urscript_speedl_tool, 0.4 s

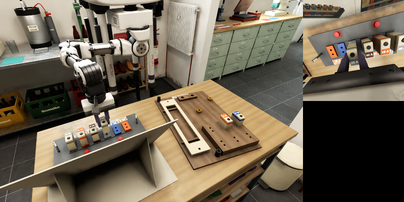R -204 467 483, 0 100 1, -89 0 -46, 25. Base. Camera 579, -1 60 80, 100 1 0

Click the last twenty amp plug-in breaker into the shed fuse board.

speedl(in_tool([0.001, 0.001, 0.059, 0.00, 0.00, 0.00]), a=5)
rq_move(255)
set_base([0.000, 0.000, 0.000])
